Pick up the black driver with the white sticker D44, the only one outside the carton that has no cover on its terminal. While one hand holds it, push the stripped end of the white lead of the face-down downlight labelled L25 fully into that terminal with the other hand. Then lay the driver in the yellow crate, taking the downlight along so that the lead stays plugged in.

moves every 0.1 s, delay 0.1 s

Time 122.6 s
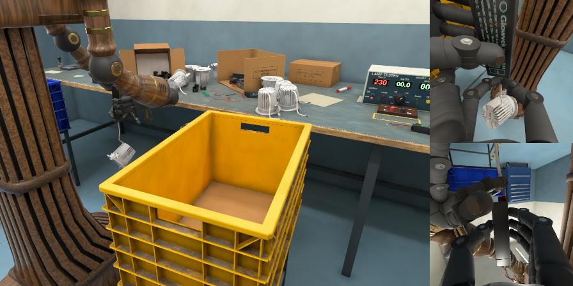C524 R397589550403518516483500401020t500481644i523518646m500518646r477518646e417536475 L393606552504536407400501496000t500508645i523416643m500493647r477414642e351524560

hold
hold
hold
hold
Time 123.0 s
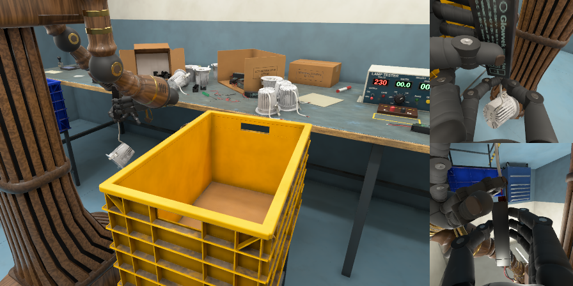C524 R397589550403518516483500401020t500481644i523518646m500518646r477518646e417536475 L393606552504536407400501496000t500508645i523416643m500493647r477414642e351524560

R499503499
R498503499
R497503499 L500497501
R497503499
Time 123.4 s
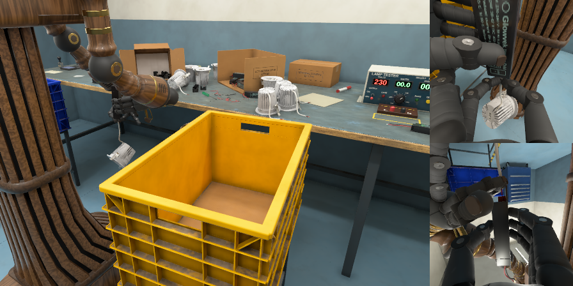C524 R396589550403518516483500401020t500481644i523518646m500518646r477518646e417536475 L393605552504536407400501496000t500508645i523416643m500493647r477414642e351524560

R497504499
R497504499
hold
hold
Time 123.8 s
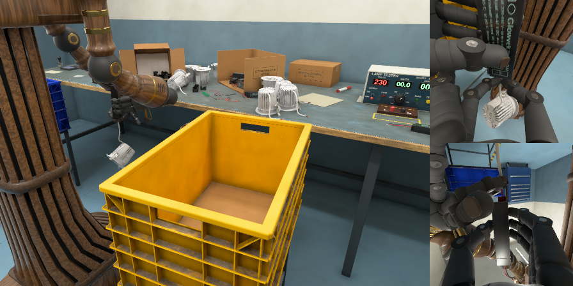C524 R395589550403519516483500401020t500481644i523518646m500518646r477518646e416536475 L393605552504536407400501496000t500508645i523416643m500493647r477414642e351524560

hold
hold
hold
R500503498
